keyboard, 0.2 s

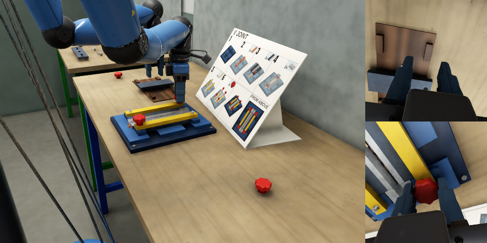R -7 379 932, 0 100 0, -14 0 99, 33. L -103 342 1074, 0 100 0, -90 0 -44, 37. Base. Camera 1303, 0 45 89, 100 -1 0

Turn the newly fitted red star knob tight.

R> e17 x33
